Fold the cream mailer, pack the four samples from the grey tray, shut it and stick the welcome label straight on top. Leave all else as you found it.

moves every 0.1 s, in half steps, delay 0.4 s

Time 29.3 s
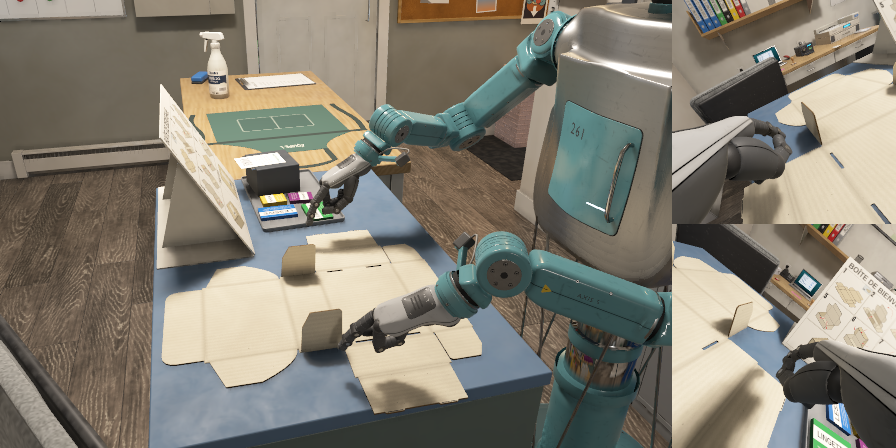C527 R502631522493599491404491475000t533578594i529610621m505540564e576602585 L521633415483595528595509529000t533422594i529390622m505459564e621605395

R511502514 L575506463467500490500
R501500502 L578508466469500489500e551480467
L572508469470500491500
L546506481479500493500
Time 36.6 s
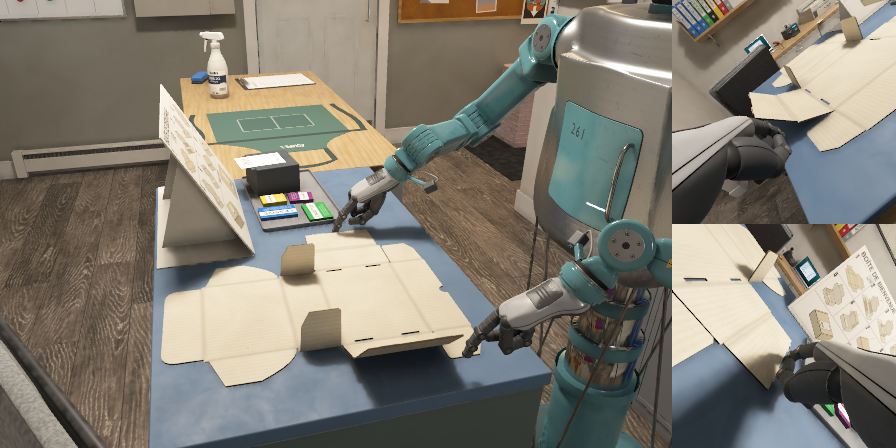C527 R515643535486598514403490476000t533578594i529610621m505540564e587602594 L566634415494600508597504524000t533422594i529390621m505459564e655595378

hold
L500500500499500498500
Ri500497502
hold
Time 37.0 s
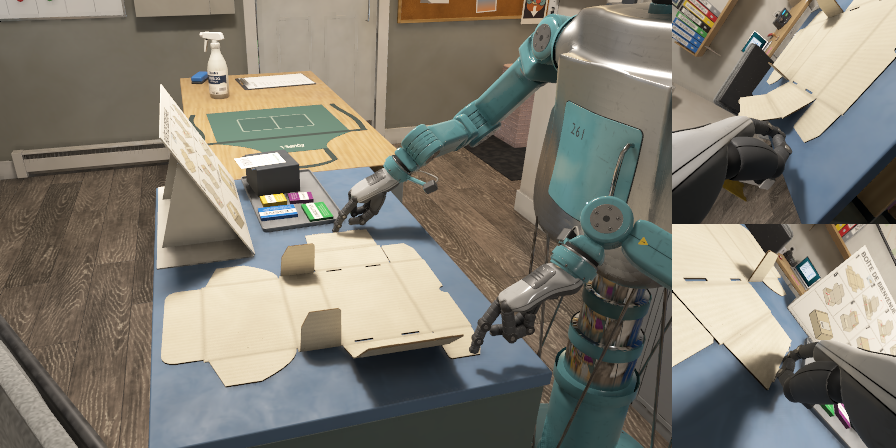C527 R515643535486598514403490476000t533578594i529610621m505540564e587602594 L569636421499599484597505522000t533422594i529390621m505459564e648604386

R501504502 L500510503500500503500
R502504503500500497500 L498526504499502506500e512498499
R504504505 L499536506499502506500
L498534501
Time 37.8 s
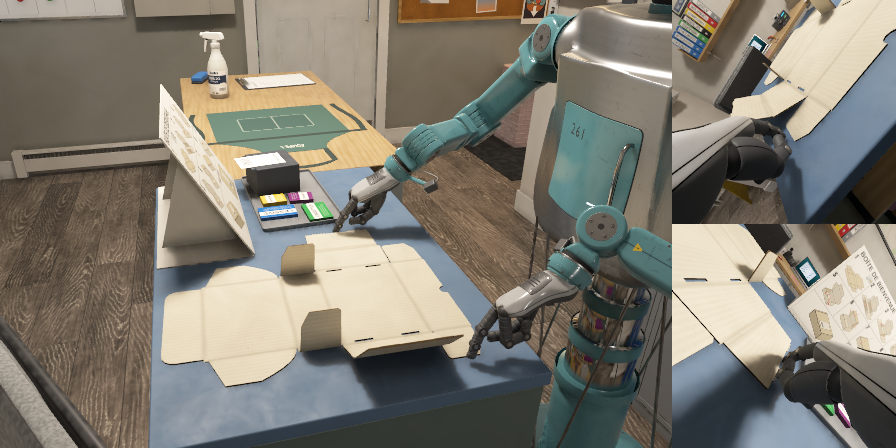C527 R515643535486598514403490476000t533578594i529610622m505540564e587602595 L568642422496598481597508521000t533422594i529390621m505459564e649605388

R506504482499500496500i500499500 Li502502501
R506504485495500497500i501498500 L501504502i503503501
R504506492485498494500
R502508496475498491500
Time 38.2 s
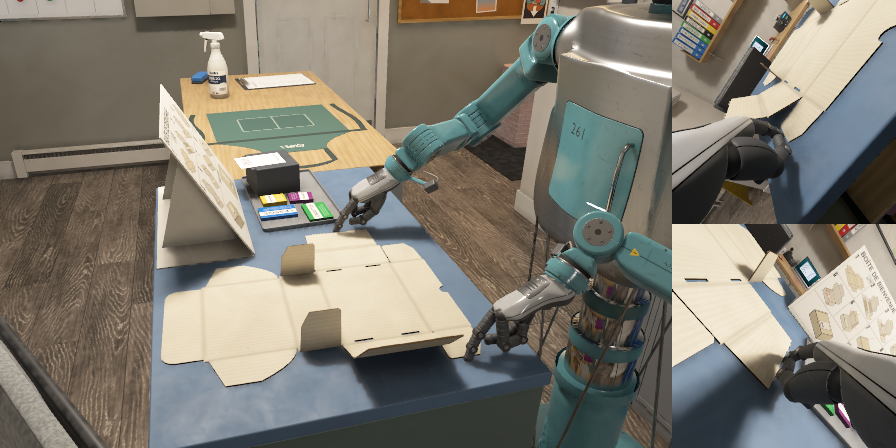C527 R515643535486598514403490476000t533578594i529610622m505540564e587602595 L568643423495598481597509522000t533422594i527388621m505459564e649606389

R502508499466498489500 Li504503501
R503510500463498489500i504497501
R503508500461496490500 Li505504501
R503506500461496490500i505496502e513474533
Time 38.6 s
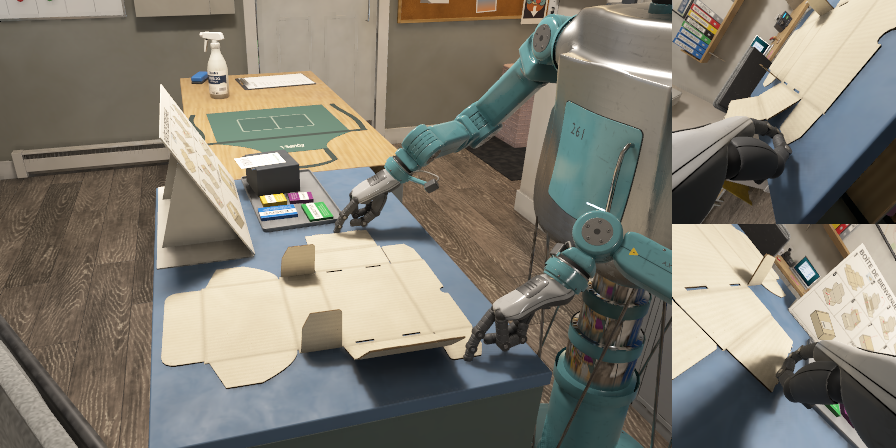C527 R515643533489599505403490478000t533578594i525610621m505540564e588602595 L567643423495598481597510522000t533422594i527389621m505459564e649607389

R503504498460496488500
R503502498460496488500i506496502 Li505504502
R502500496460496488500
R503498495461496490500i507496501
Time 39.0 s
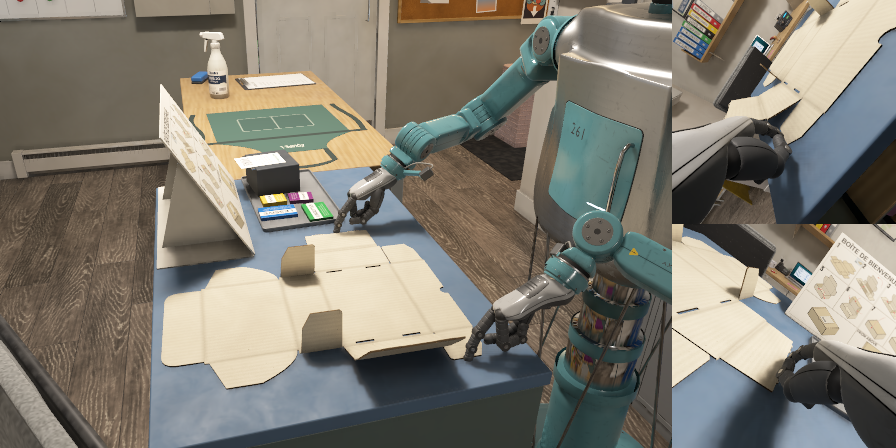C527 R515644533494598481402490480000t533578594i525610621m505540564e592600600 L567643423495598481597510522000t533422594i527389621m505459564e649607389

R502492493465498492500
R505482491472498494500i508495501 Li506502500
R506474485482496496500i507494502
R507468479i506492502
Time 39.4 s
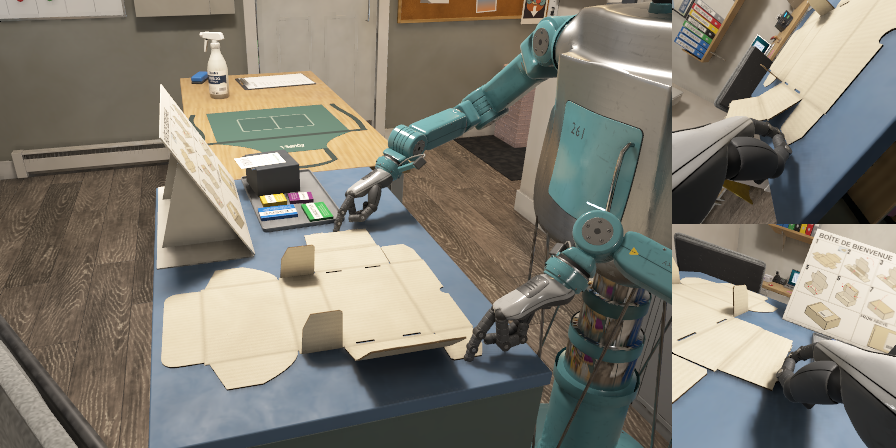C527 R516644532501589455402492483000t533578594i526611621m505540564e594595605 L567642423494598481597510523000t533422594i528390622m505459564e649607389

R510466471499494498500
R511468466507494499500i504491503 Li506503500
R514468456517494502500
R516462446524496504500 Li507502501
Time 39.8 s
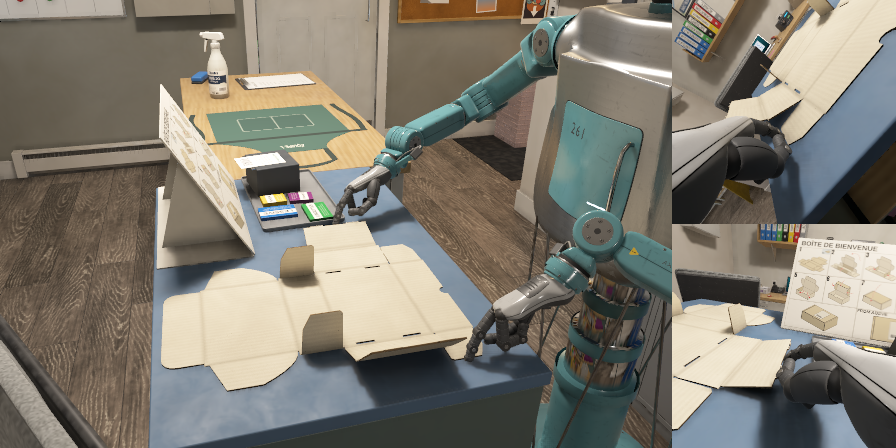C527 R516640531503581441401492485000t533578594i530613620m505540564e594591609 L567642423494598481597510523000t533422594i528390622m505459564e649607389

R517456444525496503500i501489504 Li507503501
R516452446518496501500i501488504 Li507502501
R515450448510496500500i499491503
R512452444i498495501 Li504502500
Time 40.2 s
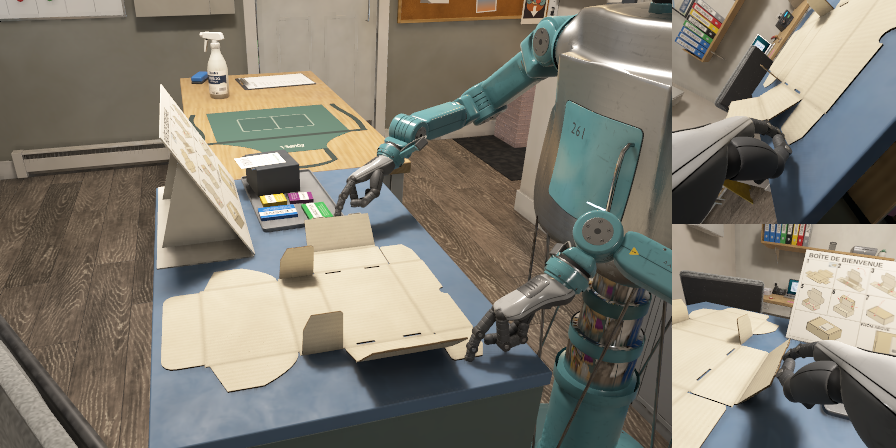C527 R517631524500586448402491484000t533578594i533613620m505540564e592594605 L568642423494598481597510523000t533422594i528391621m505459564e649607389

R514458440503498500500i497497501
R513468439i497506498
R510478451i498508498
R506490475i499507498 Li501503501
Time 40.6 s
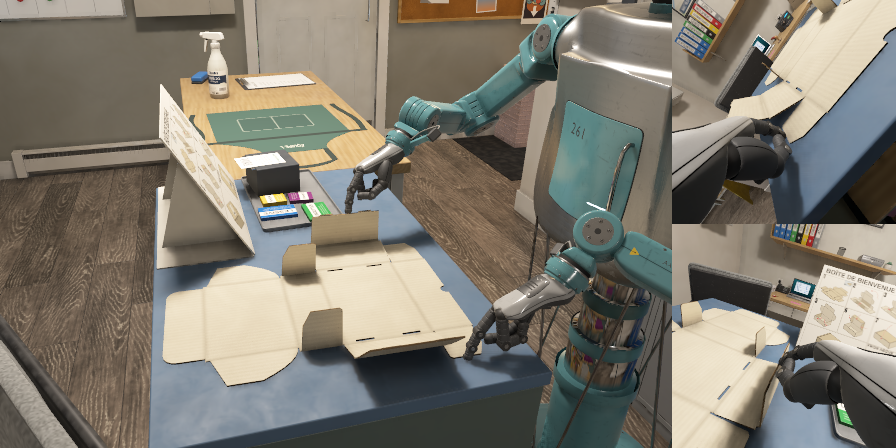C527 R520622515500590456402492482000t533578594i533602624m505540564e587598600 L567642423494598481597510523000t533422594i532390621m505459564e649607389

R502498493
Li501504502
Li500504502
Li500504502
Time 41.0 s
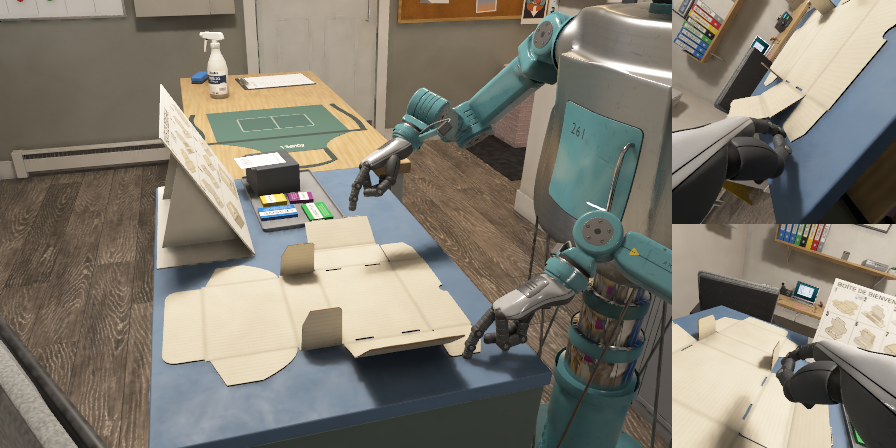C527 R522616504500590457402492482000t533578594i529608622m505540564e580602590 L567643423494598481597510522000t533422594i532390621m505459564e649607389

Li499504501
R498502507 Li499504501
R490512533 Li499504501
R486526562
R483540575 Li499504502
R485550571
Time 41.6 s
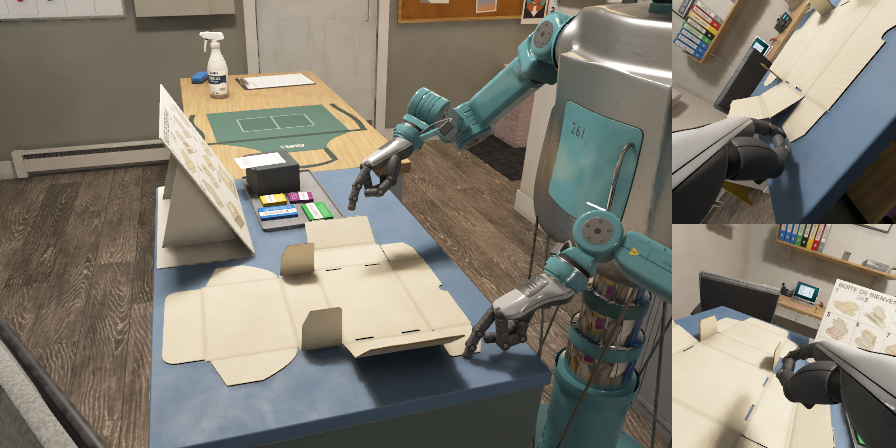C527 R523616504500590457402492482000t533578594i529609622m505540564e580602589 L567642424494598481597510522000t533422594i531390621m505459564e649607389

R488554556 Li499505502
R494550543502500499500
R520536535511500501500
R549522533520500502500
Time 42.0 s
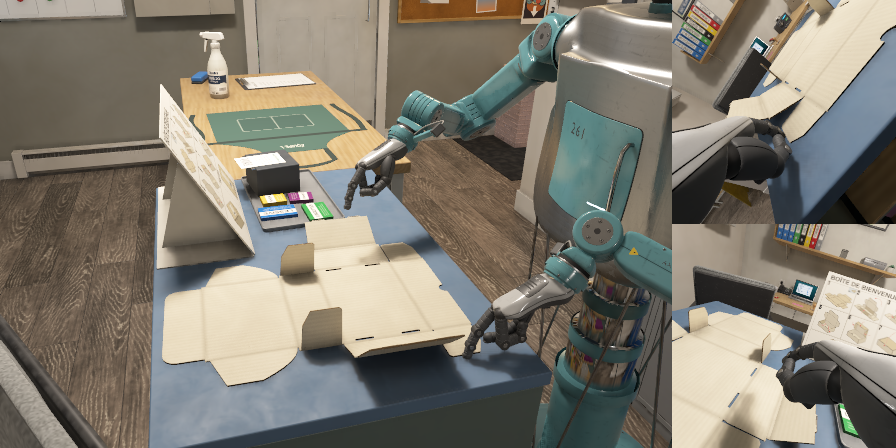C527 R520622516501590457402492482000t533578594i529609622m505540564e587597600 L567643424494598481597510521000t533422594i530389621m505459564e649606389

R567514521528500503500
R573512509534498501500
R574512500536498500500 Li499505502
R569512497537498501500e499520480
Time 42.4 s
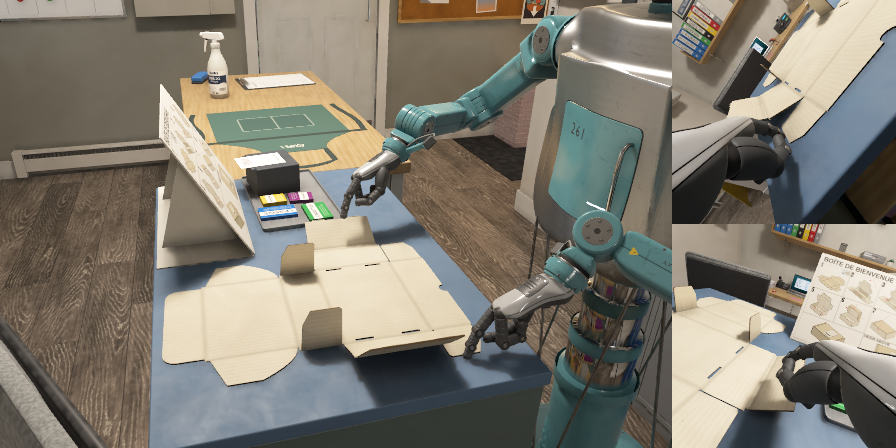C527 R522631525500592461402492481000t533578594i529609622m505540564e593594606 L567642424494598482597510521000t533422594i529390621m505459564e649606389

R554510488537500504500
R539508482536500507500
R527508476536500510500 Li499505501
R517506474534498511500
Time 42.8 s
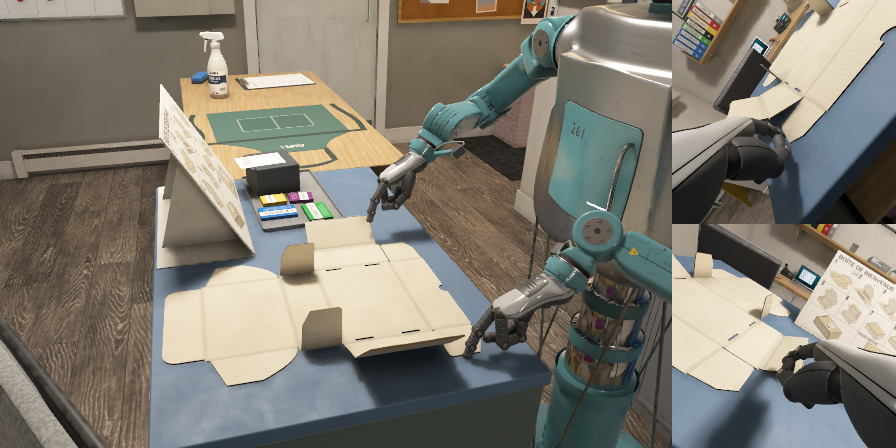C527 R536634528499599483402496479000t533578594i529609622m505540564e596596605 L567642424494598482597510521000t533422594i529390621m505459564e649607389

R509502483523498507500 Li499505501
hold
Li499506502
R499502498
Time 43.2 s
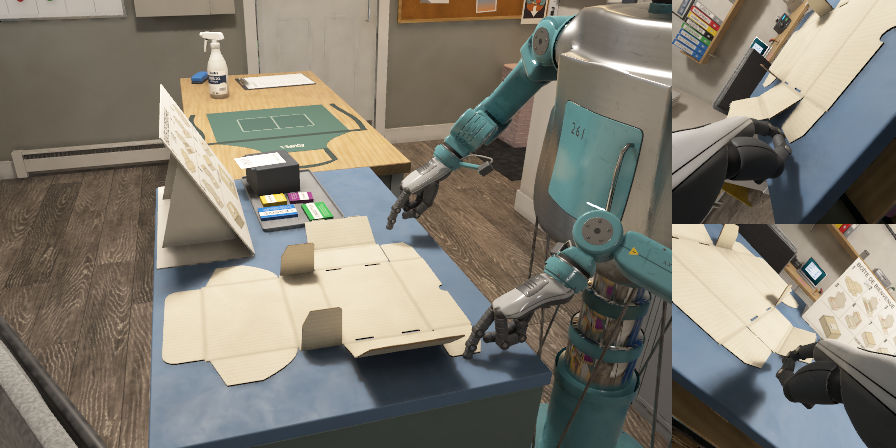C527 R544636526494600505403496478000t533578594i529609622m505540564e594603597 L567642424494598481597510521000t533422594i529390621m505459564e649607389

Li499507502
hold
Li499507503
R498498504497500500500 Li500507503
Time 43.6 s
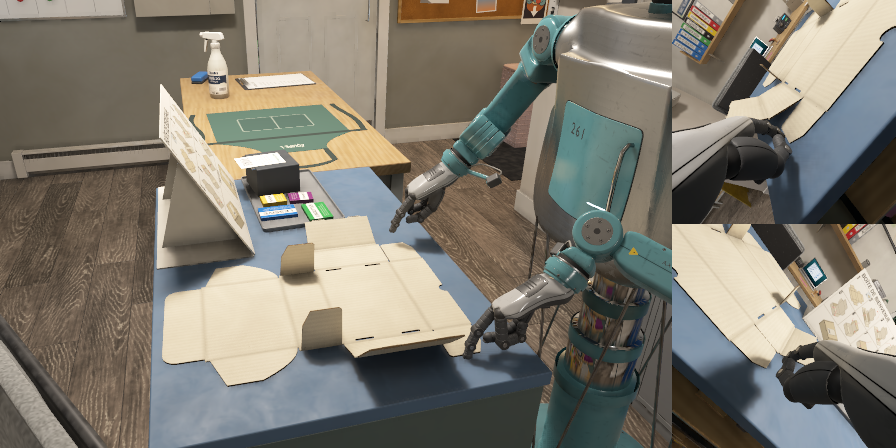C527 R545636524491598516403495477000t533578594i529609622m505540564e593607591 L567643424494598481597510521000t533422594i528390621m505459564e649607389

R485488530484500500500
R469478555472500497500 Li500506502
R457474568463498496500
R446476563463498496500e510388599
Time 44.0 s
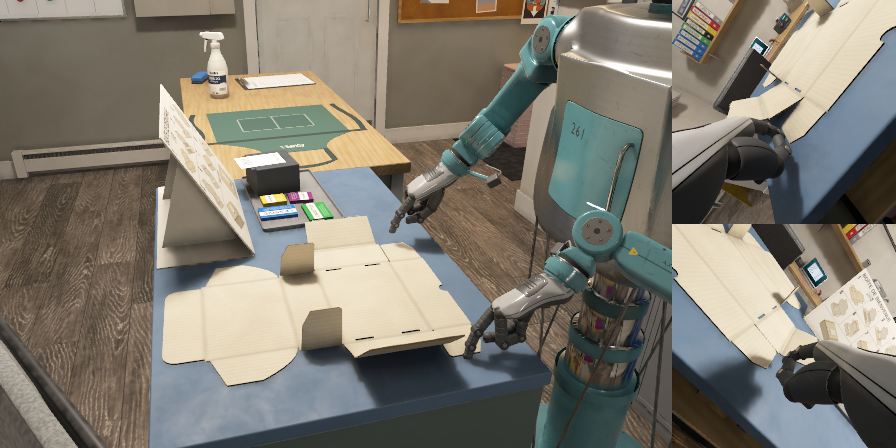C527 R544636524491598515403495477000t533578594i529609622m505540564e593607591 L567642424494598482597510521000t533422594i528391621m505459564e649607389

R425486544468498495500e492416560 Li500505502
R404498527472500494500e476458521
R392504519475502494500
R397506515478502497500
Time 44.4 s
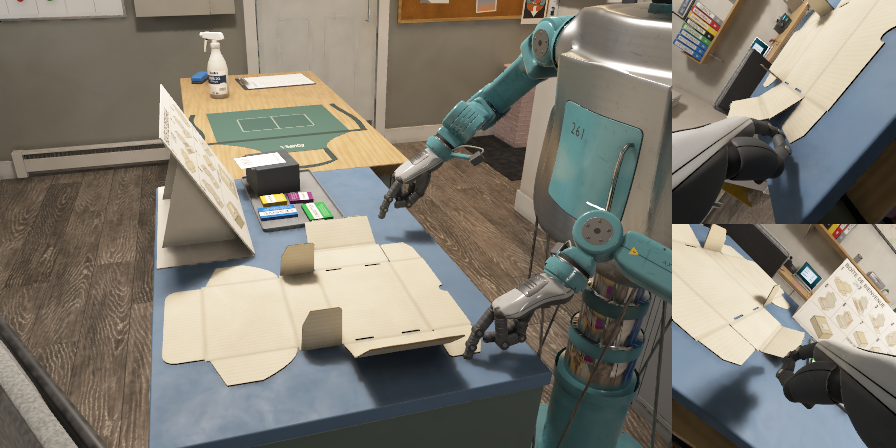C527 R536632535494600493403492477000t533578594i529609622m505540564e596589611 L567642424494598481597510521000t533422594i529391622m505459564e649606389

R435504508486500498500
R476502501
Li500504501
hold
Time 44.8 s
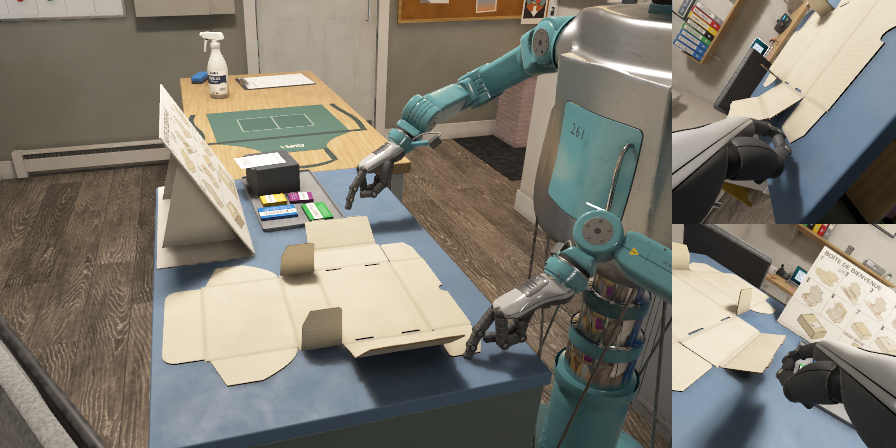C527 R519631539497597476403492479000t533578594i529609622m505540564e591584613 L567642424494598482597510521000t533422594i529391622m505459564e649607389

hold
R500502500
R500506500497500500500 Li500504501
R502530496488500497500
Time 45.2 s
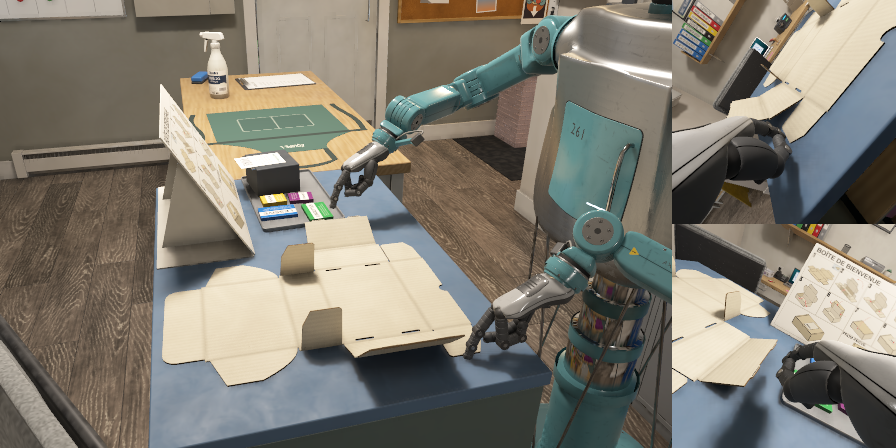C527 R513632540498596472403492479000t533578594i529609622m505540564e588584611 L567642424494598481597510521000t533422594i529391622m505459564e649607389

R503552490475500494500
R503554490468500492500
R503542490468500492500
R503534490468500492500
R501528489468500492500
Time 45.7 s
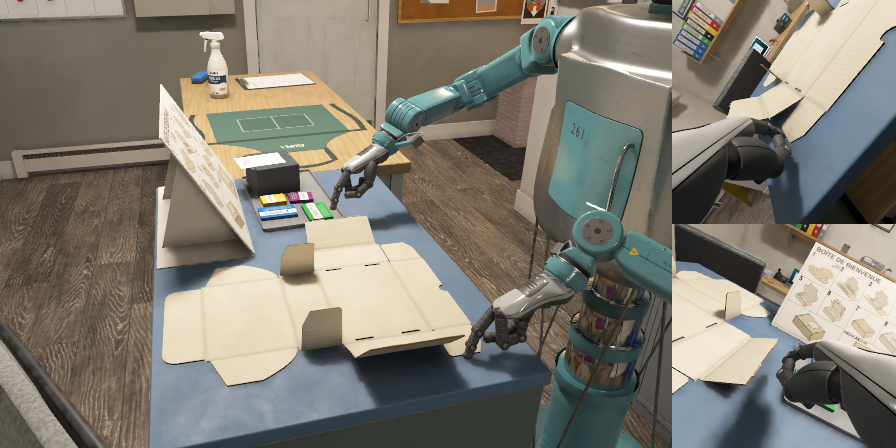C527 R513634539499595469403492479000t533578594i529609622m505540564e589585611 L567642424494598481597510521000t533422594i529390621m505459564e649607389

R502516486479500496500
R502506480
R504496479 Li500504502
R503490485500502500500
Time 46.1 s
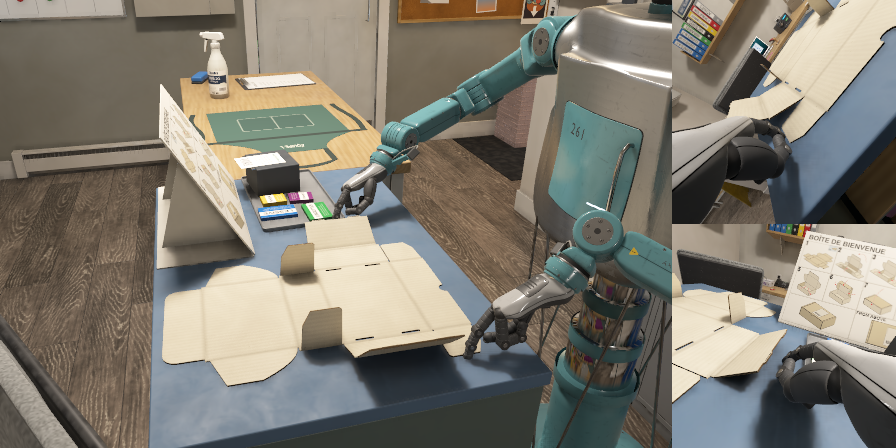C527 R514643536504586448402493480000t533578594i529609622m505540564e591587610 L567642424494598481597510521000t533422594i529390621m505459564e649607389

R503482490
R502476493
R503468490
R503466485
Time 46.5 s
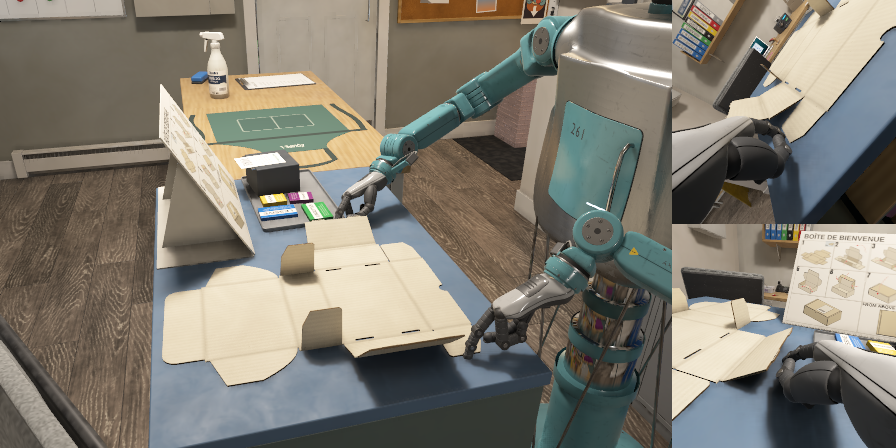C527 R515644532505580441402493481000t533578594i529609622m505540564e591589609 L567642424494598481597510521000t533422594i529390621m505459564e649607389

R505466478506498501500
R508468471512498503500
R509462460519500505500i500501500 Li500503501
R510454454523500507500
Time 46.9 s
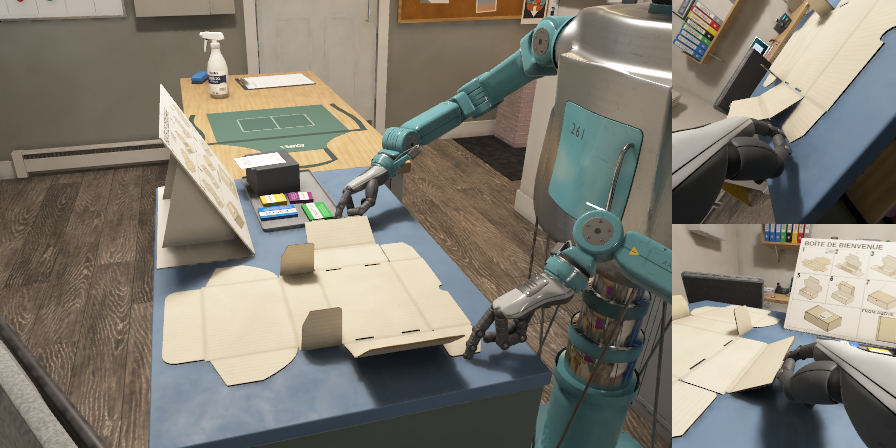C527 R515640531505580441402493482000t533578594i529609622m505540564e591589609 L567642424494598481597510521000t533422594i529390622m505459564e649607389

R510448451519500505500
R512448450514500502500i500501499
R512450447
R514456443503498500500i501499500 Li501503501
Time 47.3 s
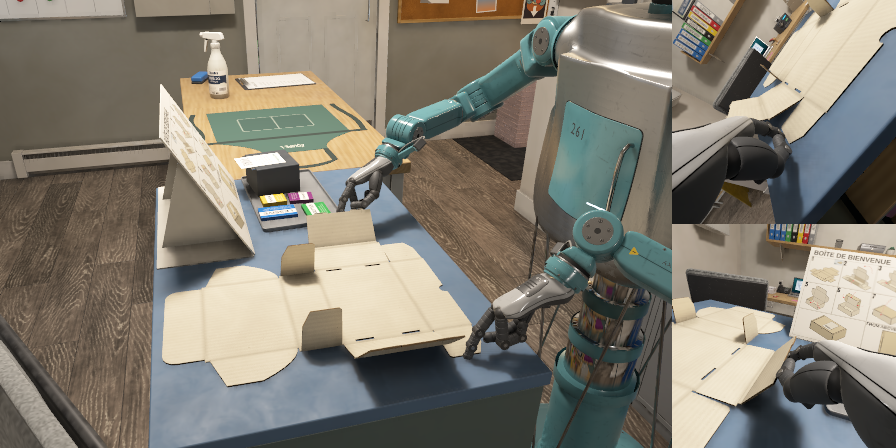C527 R517633525504585447402493481000t533578594i529610622m505540564e590591607 L567642424494598481597510521000t533422594i529390622m505459564e649607389

R516466439i502497501
R516474439
R509486460i502496501
R503496485
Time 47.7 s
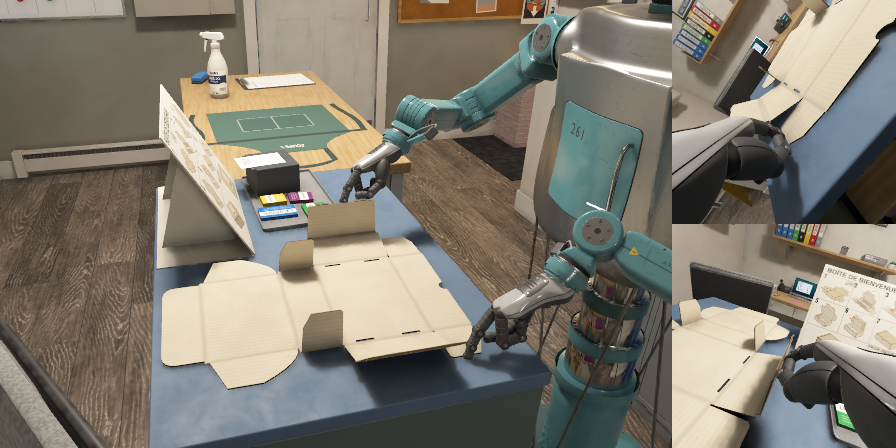C527 R519622515501590456402492481000t533578594i528612620m505540564e584596600 L567642424494598481597510521000t533422594i528390622m505459564e649607389

hold
R500500500i499501500 Li500503500
hold
hold
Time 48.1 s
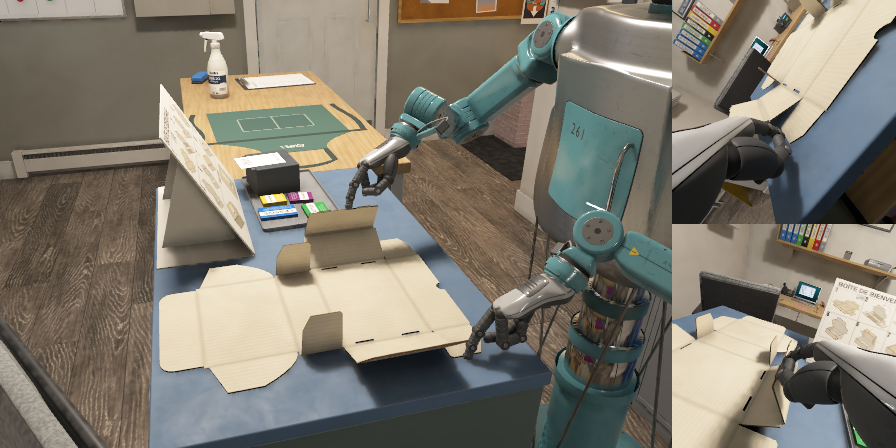C527 R522616504501590457402492480000t533578594i529610621m505540564e579600591 L567642424494598481597510521000t533422594i529390622m505459564e649607389

Li500505501
R494506518
R486518550e519474546 Li500505502
R483534572 Li500504502
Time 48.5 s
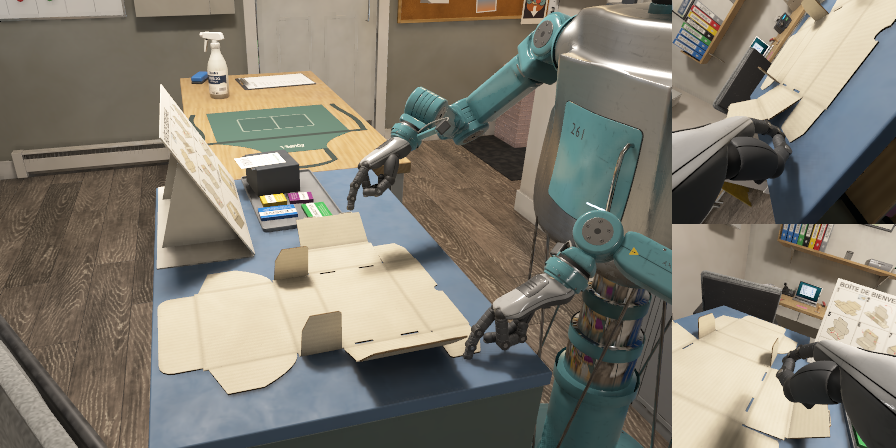C527 R522616504502590457402492480000t533578594i529610621m505540564e579600591 L567643424494598481597510521000t533422594i529390620m505459564e649607389

R483546575
R484552564 Li500505502
R487552548
R505542539506500501500
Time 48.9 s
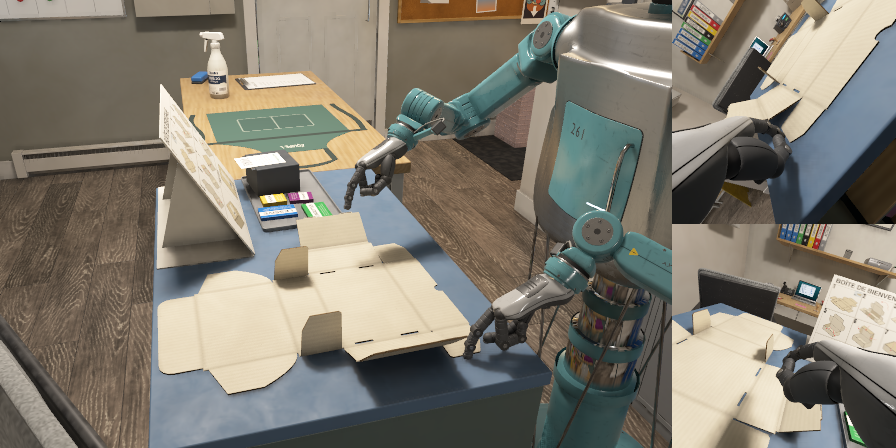C527 R520619511502590457402492480000t533578594i529610621m505540564e580598595 L567643424494598481597510521000t533422594i529390620m505459564e649607389

R536528535515500503500 Li500505502
R560518527524500504500
R571514515531500504500
R572512504535498503500 Li500504502
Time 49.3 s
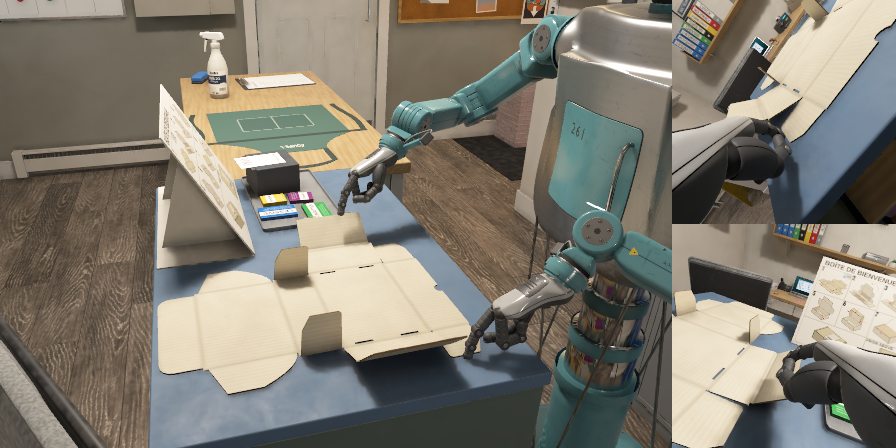C527 R518630524502591458402492480000t533578594i529610621m505540564e588592605 L567643424494598481597510521000t533422594i529390621m505459564e649607389

R573510499537498501500
R563510493537498501500
R547510486537500504500
R531508478537500509500
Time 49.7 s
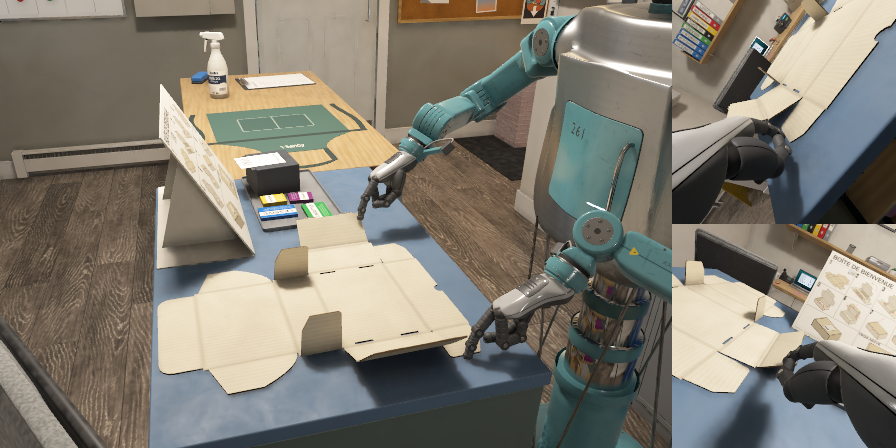C527 R530633528499596474403493478000t533578594i529610621m505540564e593591609 L567642424494598481597510521000t533422594i529390621m505459564e649607389

R523508474537500511500
R514504479529500510500
R506502488
hold
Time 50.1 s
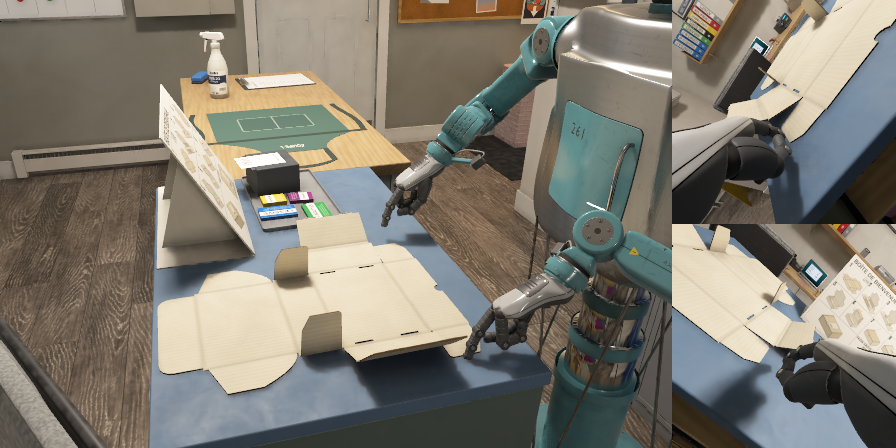C527 R541635528496600499403496477000t533578594i529610621m505540564e594597603 L567642424494598481597510521000t533422594i529390622m505459564e649607389

hold
hold
R487504513488498497500 L502474516513494500500
R473508527472496494500 L499444537527488505500
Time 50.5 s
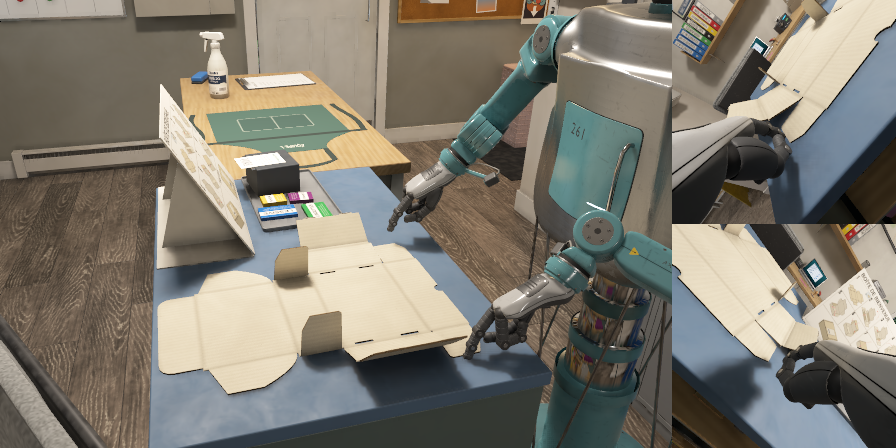C527 R544636525491598515403495476000t533578594i529610621m505540564e591606593 L567642424494598481597510521000t533422594i529390622m505459564e649607389

R467508536464496493500e513432581 L480446565530490509500i501500500
R468508533464498493500e513428574 L463474583526496513500i500497499
R466508532464498493500e514430563 L450494588523498513500
R466508532464498493500 L444502587518500514500i500498499
R465510527464498493500 L433514576514500514500
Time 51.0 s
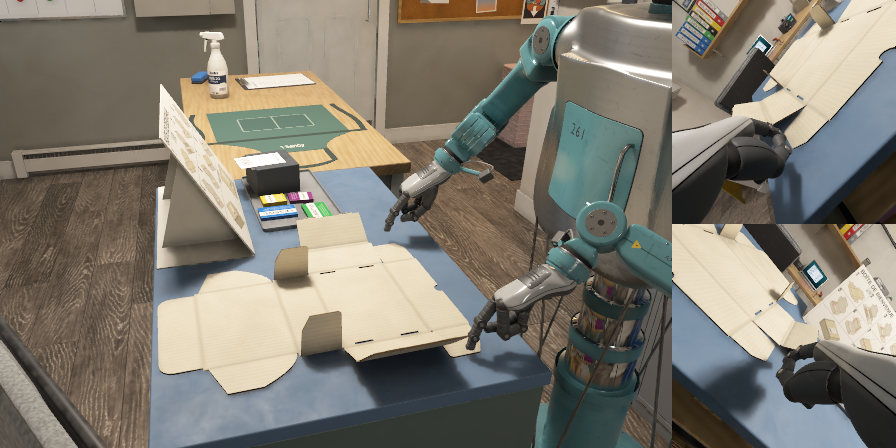C527 R541637527493600506403494475000t533578594i529610621m505540564e593601599 L567637427493599490596509526000t533422594i529394623m505459564e648608391

R459512519464498493500 L423526564507500515500e454518552
R448514505464498493500 L417534553501498514500e452512548
R435514492463498491500 L420534548500498513500e454508549
R428516480464500490500 L433532541501498512500e465504543
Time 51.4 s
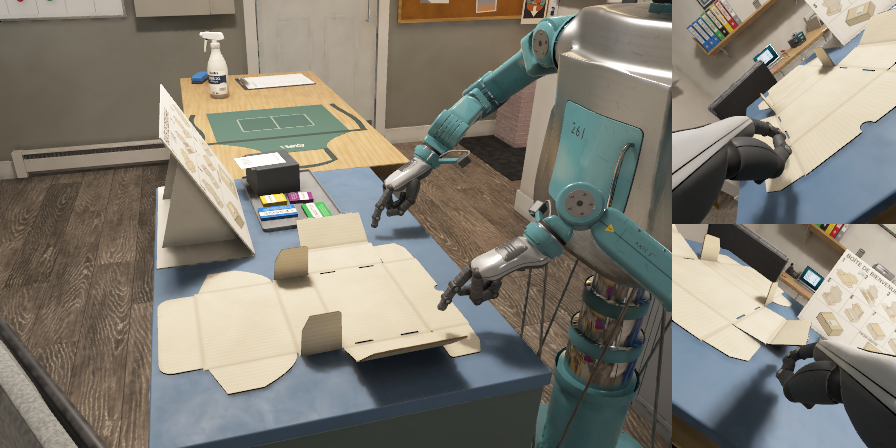C527 R535639533498598481403493475000t533578594i529610621m505540564e595587612 L558634446484599506594513530000t533422594i529391622m505459564e640615403

R428518470464500490500 L450532530500500510500
R444520455465500492500 L470534516
R465520449468502492500 L487534506
R484514464479502493500 L497522500
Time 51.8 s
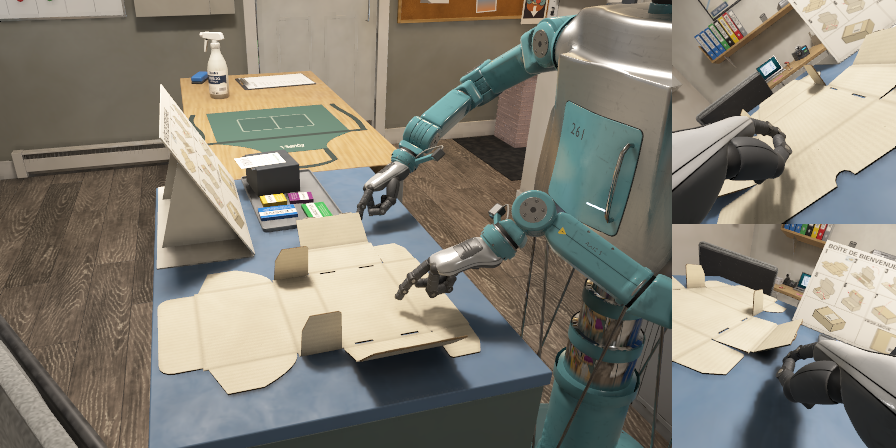C527 R523641533505588454403493476000t533578594i529610621m505540564e590583613 L539641459474596509592522531000t533422594i529391622m505459564e629618417

hold
Li499503501
hold
Li498504502
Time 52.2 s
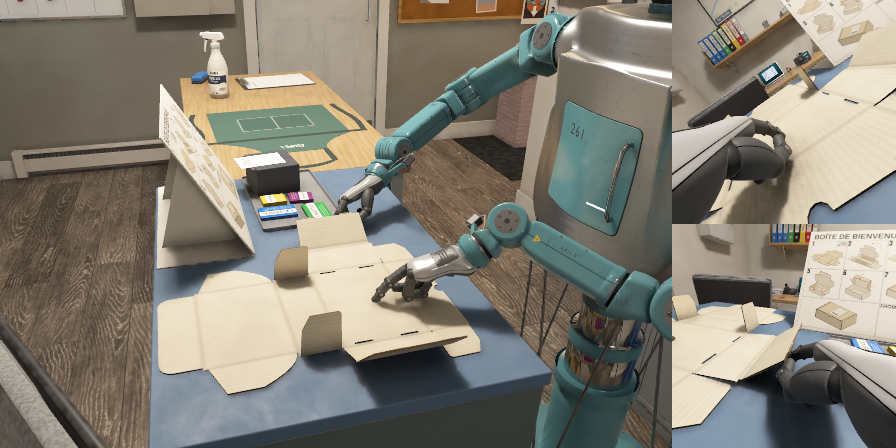C527 R513644524510576436403493477000t533578594i529610621m505540564e583587607 L533646462470595509591526531000t533422594i529389621m505459564e627618420

R503500490
R507502474 Li498505502
R510502464
R510500464497500500500 Li499506502
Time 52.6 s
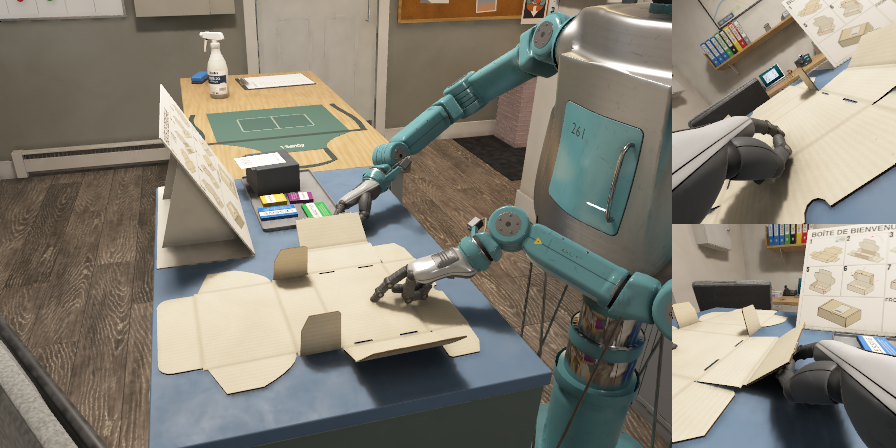C527 R512645523510574433403494478000t533578594i529610621m505540564e582588605 L533646462469595509591527531000t533422594i530388620m505459564e628618420

R509498470493500498500
R506496475489500496500 Li499506503
R504486479490500497500 Li499507503
R504474482497500500500
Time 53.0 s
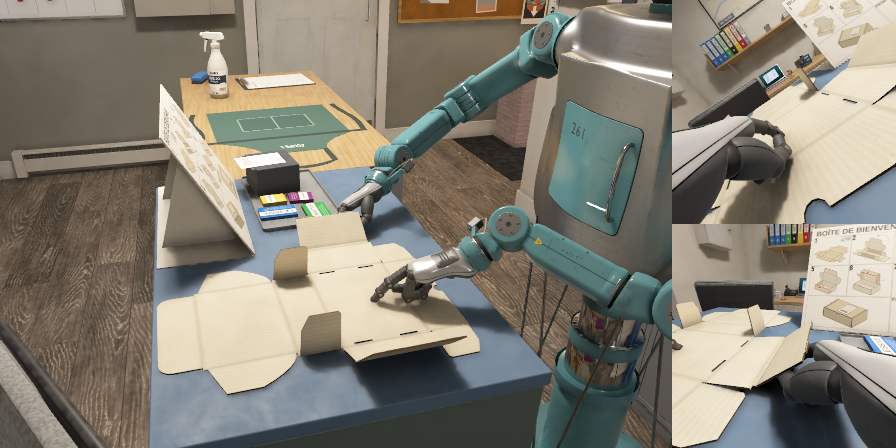C527 R514645518510574433403494478000t533578594i529610621m505540564e582590604 L533646463469595509591527531000t533422594i529388620m505459564e628618420

R505466481507498502500
R507464477517498505500t500499501
R509464473522500505500 Li498507502
R508468468526500507500
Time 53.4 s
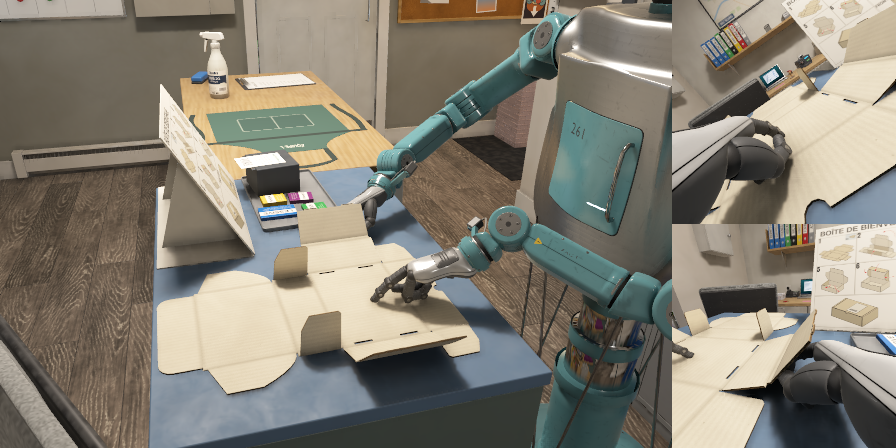C527 R515644513511570429403494478000t533578594i529610621m505540564e582593602 L533646462468594509591527531000t533422594i529389621m505459564e628618420

R507474467527500509500 Li498507502
R508478468530500509500 L503512498i498508503
R507486474523500507500t501499502
R503494485i501500500
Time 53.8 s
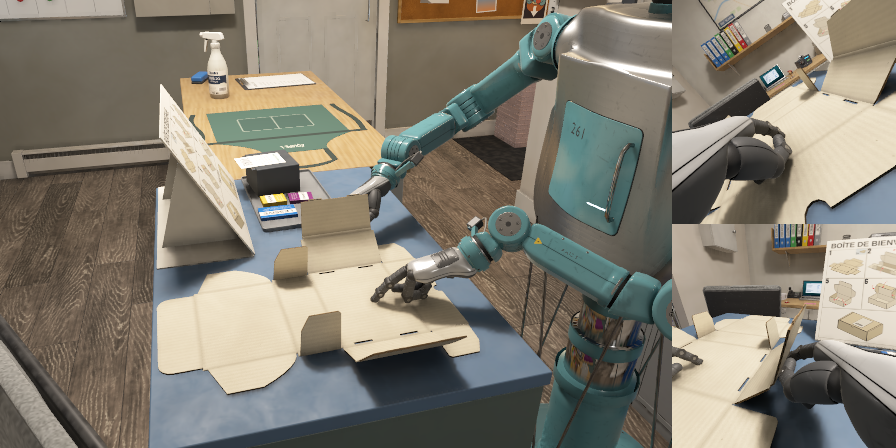C527 R517636508509577437403494477000t532579593i528610621m505540564e583596599 L533646462468594509591527531000t533422594i529389621m505459564e628618420

R500506503497498500500
R495518522482498494500
R490526533473500491500 Li499509503
R489532537470500491500
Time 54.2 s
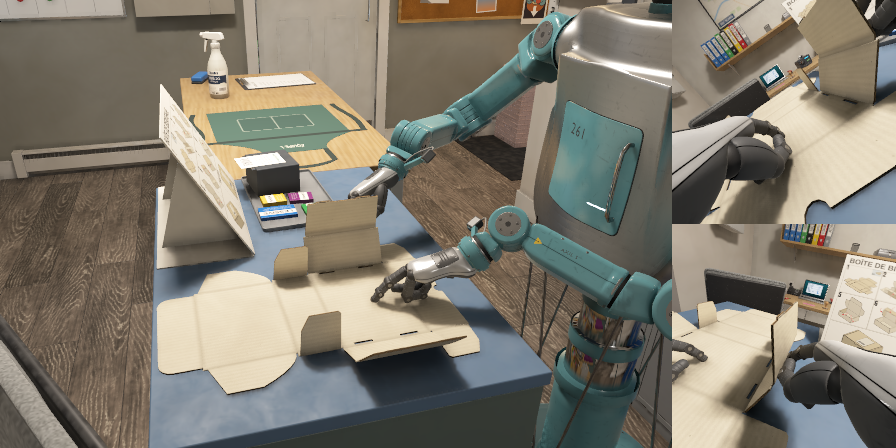C527 R518632504505587451403492477000t532578594i528610621m505540564e580599594 L533646462468594509591527531000t533422594i529389621m505459564e628618420

R489534534474500493500t500499500
R490534529481500495500
R492528519489500496500t500500499 Li498509503
R495514509
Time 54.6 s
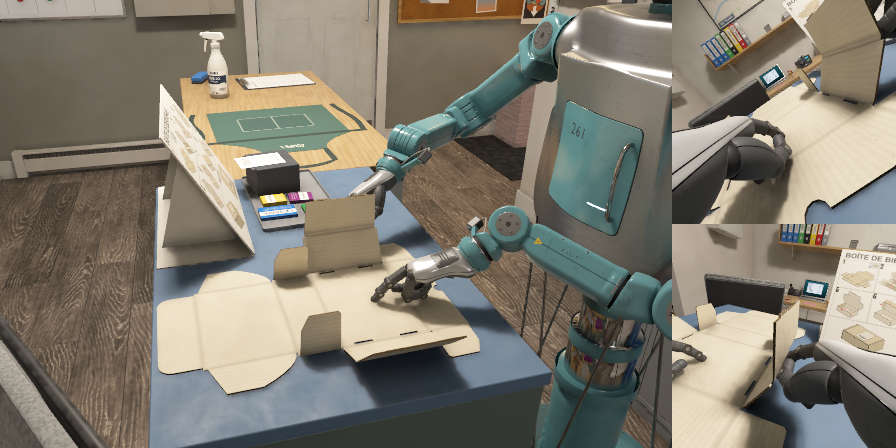C527 R517635507509580440403493477000t533578595i529610621m505540564e583596599 L533646463468594509591527531000t533422594i529389621m505459564e628618420

Rt500501499
hold
Li498510503
R504502505 L506508495
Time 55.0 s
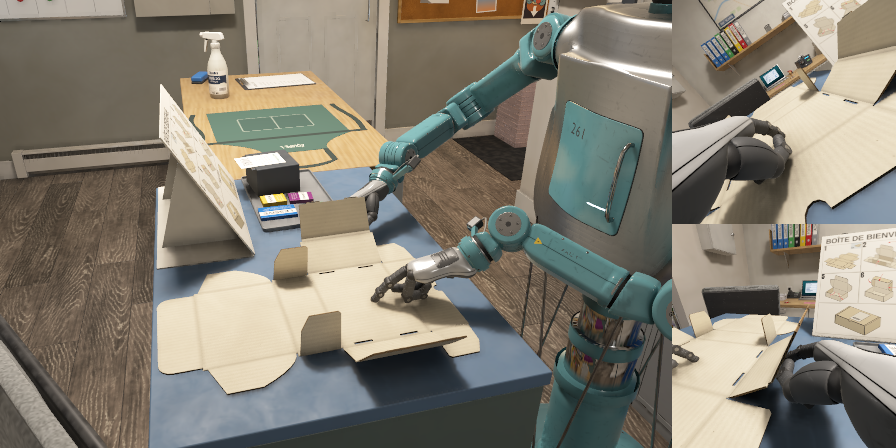C527 R516641512511572431403494478000t533577595i529610621m505540564e583593602 L533646462468594509591527531000t533422594i529389621m505459564e628618420

R528502532501500502500 L523486487501500492500
R553502557507500502500 L541464475501500489500
R564498559518500504500 L560456463500500487500
R562492543527498505500 L572460456499502486500i501496499e534492450
R551488526532498505500 L578468451499502486500i501492498e541488445
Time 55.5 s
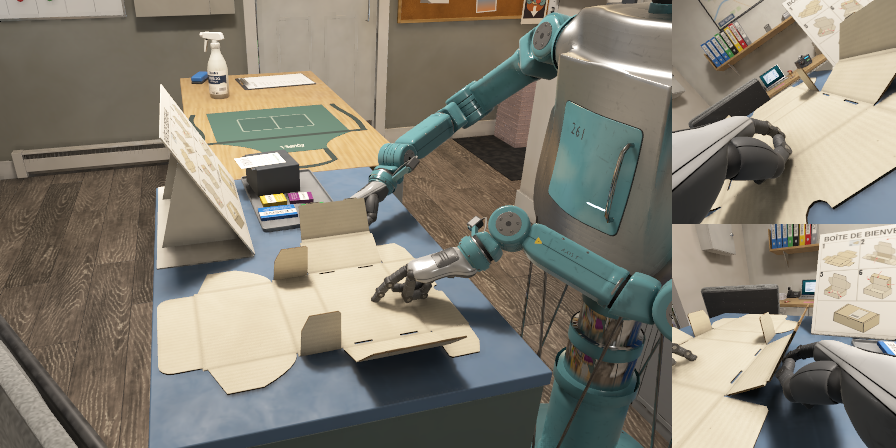C527 R516641513511572431403494478000t533578594i529610621m505540564e583593602 L534646462469595509591527531000t533422594i529391621m505459564e628618419

R542486518535498506500 L576470448497502487500e541486445
R535486508538498506500 L568480438490500485500i501496499e535484447
R529488505537498509500 L558490428484500482500e527478448
R522488498536498510500 L549500420478500482500e522474450
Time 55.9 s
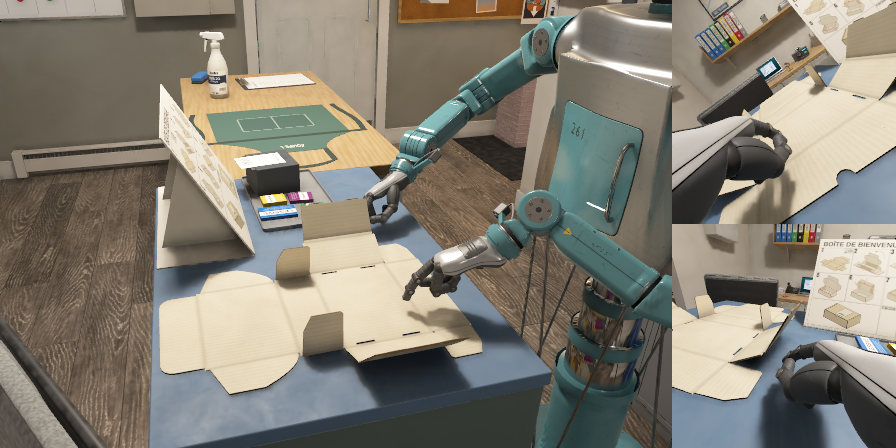C527 R530640525509583445403494476000t533578594i529610621m505540564e594586612 L549637453478597510593518530000t533422594i528394623m505459564e635617409

R519492495536498510500 L541506417472500481500e517474451
R515494490536498510500 L538510416471500480500e514472453
R510494487536500510500 L535508421474500483500e514472456
R507494487536500510500 L523504449483500488500e509482473
